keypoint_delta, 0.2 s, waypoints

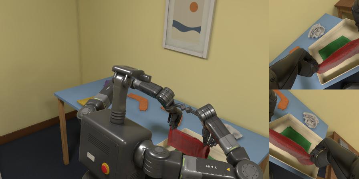R 384 740 1067, -7 100 -7, 71 10 69, 0, tips 15 35 124, 21 50 126, 5 49 125, -13 47 122, -27 49 109. L 242 740 1214, -8 99 -7, -72 -10 -69, 1, tips 15 -36 125, 21 -52 126, 3 -52 126, -13 -47 122, -28 -49 109. Base. Camera 1721, 1 40 92, 100 -3 0

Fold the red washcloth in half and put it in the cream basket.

R506544473499500497499500497t504532486i498481491m500491495r500500500l500500500 L505545473503499501497499495t504465484i497521491m501509495r500499500l500499500 B500499500
